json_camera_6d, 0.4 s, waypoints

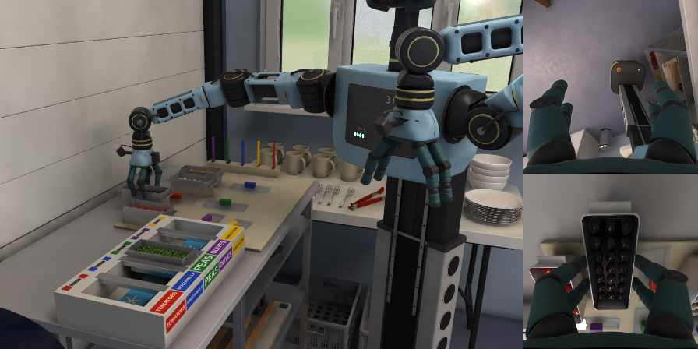R -361 45 1565, 0 95 31, 33 -30 90, 54, tips 18 -35 131, 19 35 131, -19 35 131, -19 -35 131. L 239 18 841, -1 95 32, -66 -24 71, 112, tips 19 66 131, 19 -66 131, -19 -66 131, -19 66 131. Base. Camera 619, 1 -95 -32
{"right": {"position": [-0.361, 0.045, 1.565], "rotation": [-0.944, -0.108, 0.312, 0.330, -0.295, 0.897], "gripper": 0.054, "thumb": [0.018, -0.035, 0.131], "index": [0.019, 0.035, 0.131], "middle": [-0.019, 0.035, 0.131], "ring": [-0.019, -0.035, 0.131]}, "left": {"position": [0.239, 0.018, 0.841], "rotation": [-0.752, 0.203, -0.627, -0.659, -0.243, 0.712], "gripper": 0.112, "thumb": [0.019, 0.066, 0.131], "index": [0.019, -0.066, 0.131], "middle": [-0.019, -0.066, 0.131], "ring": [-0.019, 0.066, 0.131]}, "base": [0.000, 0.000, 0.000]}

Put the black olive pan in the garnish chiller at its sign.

{"right": {"position": [-0.360, 0.032, 1.560], "rotation": [-0.944, -0.108, 0.312, 0.330, -0.295, 0.897], "gripper": 0.039, "thumb": [0.018, -0.025, 0.130], "index": [0.019, 0.020, 0.129], "middle": [-0.019, 0.020, 0.128], "ring": [-0.019, -0.019, 0.128]}, "left": {"position": [0.239, 0.018, 0.841], "rotation": [-0.752, 0.203, -0.627, -0.659, -0.245, 0.711], "gripper": 0.112, "thumb": [0.019, 0.066, 0.131], "index": [0.019, -0.066, 0.131], "middle": [-0.019, -0.066, 0.131], "ring": [-0.019, 0.066, 0.131]}, "base": [0.000, 0.000, 0.000]}
